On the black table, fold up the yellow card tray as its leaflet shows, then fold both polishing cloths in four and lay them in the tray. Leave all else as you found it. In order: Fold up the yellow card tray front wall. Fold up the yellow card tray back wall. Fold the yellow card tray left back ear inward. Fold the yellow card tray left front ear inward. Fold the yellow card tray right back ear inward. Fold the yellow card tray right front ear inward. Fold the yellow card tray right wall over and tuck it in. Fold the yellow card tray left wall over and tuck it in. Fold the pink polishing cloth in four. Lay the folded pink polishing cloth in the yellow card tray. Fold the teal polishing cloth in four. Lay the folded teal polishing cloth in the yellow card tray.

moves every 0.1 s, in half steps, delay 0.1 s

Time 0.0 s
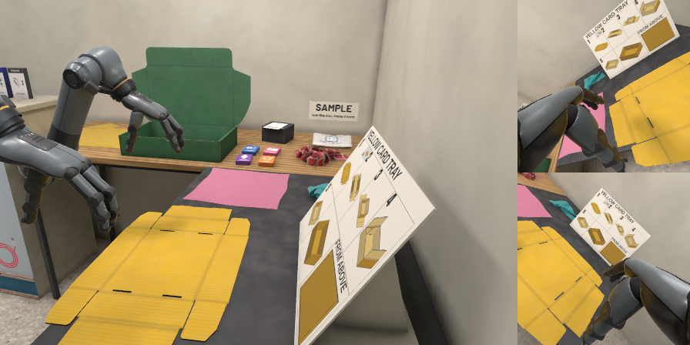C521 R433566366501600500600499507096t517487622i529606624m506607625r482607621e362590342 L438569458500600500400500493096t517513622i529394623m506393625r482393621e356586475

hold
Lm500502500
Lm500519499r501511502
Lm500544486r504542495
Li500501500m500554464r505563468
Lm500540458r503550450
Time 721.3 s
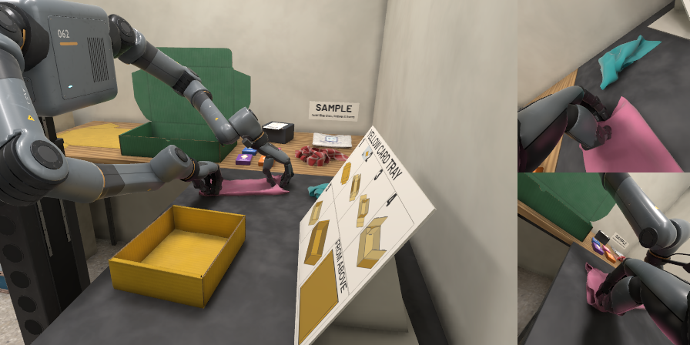C521 R464611495518593533544462582000t517544622i524552625m506549624r487548621e412555380 L516613510498600500400498493012t518464621i525437623m506434623r486437621e435542576

Lt500504502m500501501
L498500499t500503501i500499500r500502500
Lr500502500
L496502499t500502500m500501500r500502500
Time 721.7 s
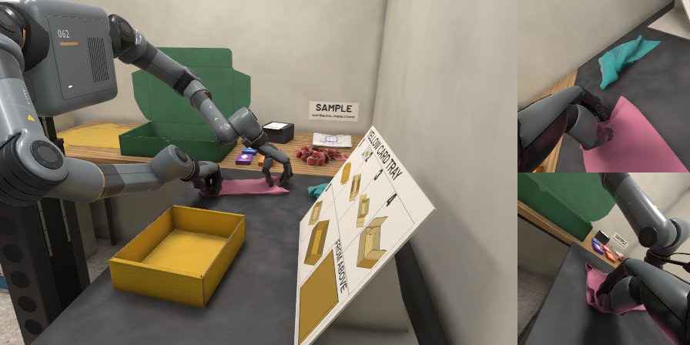C521 R464611495518593533544462582000t517544622i524552625m506549624r487548621e412555380 L516613510498600500400498493016t517468623i525436624m506435624r486439621e435542576

hold
hold
Lt500502501
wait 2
L497500501t499500500
Lt500495499i500503500m500502500
L497502501t501490497i500506499m500503499
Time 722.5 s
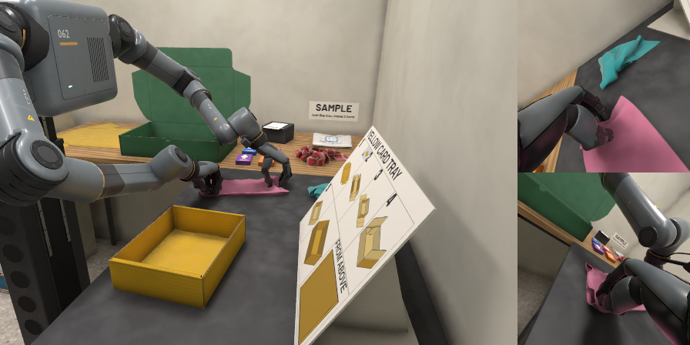C521 R464611495518593533544462582000t517544622i524553625m506549624r487548621e412555380 L515613510498600500400498493017t517469623i525436624m506435624r486440621e435542576

Lt501487496i499508498m500504499
L498500499499500502500t501489497m500504499r500501500
L498500499i500505499r500502500
L497500501
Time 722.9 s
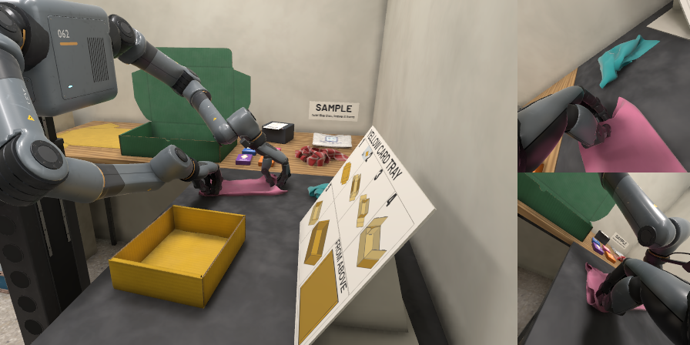C521 R464611495518593533544462582000t517544622i524552625m506549624r487548621e412555380 L515614510497600500400497493003t518459621i525441623m506439624r486441621e435542577

L497500501t501494498i500505499m500503499r500502500
L497502501r500502500
L498502499t501493498i500505499
L498502499m500503499
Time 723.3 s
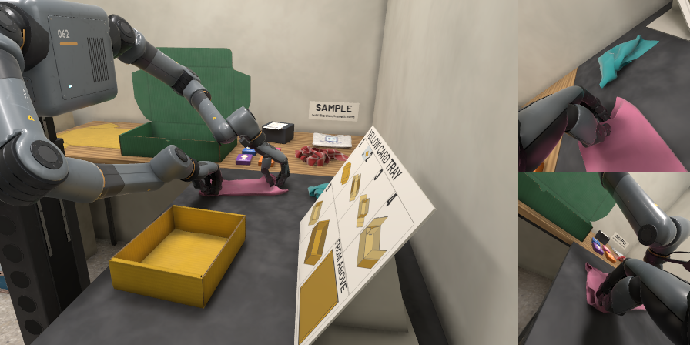C521 R464611495518593533544462582000t517544622i524553625m506549624r487548621e412555380 L514613510497600500400497493001t518459621i524442623m506440623r487443621e434542577

Li500506498r500501500
Lt501492497m500504499
Lr500501500
Lr500501500
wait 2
L497496501
L496490500
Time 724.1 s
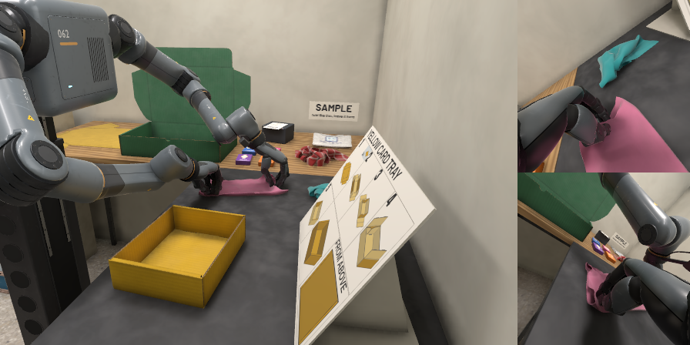C521 R464611495518593533544462582000t517544622i524553625m506549624r487548621e412555380 L514613510497600500400497493001t518459621i524442624m506441624r487445621e434542577

L497486501
L498484499i499506498
L496482499
L496482499501500498500r500501500
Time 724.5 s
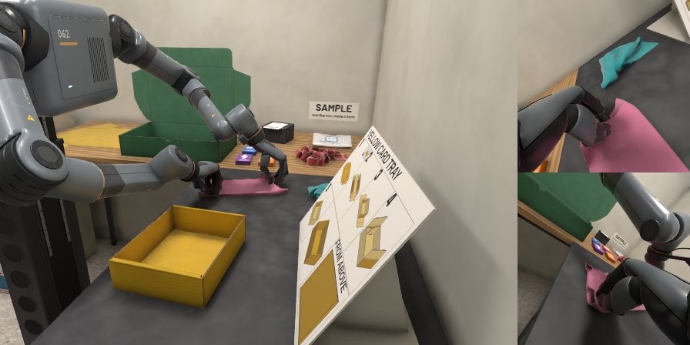C521 R464611495518593533544462582000t517544622i524553625m506549624r487548621e412555380 L513610510497600500400497493000t518459621i524443624m506441624r487445621e434541578

L496484500e502488507
L496486500
L494486500
L494486498
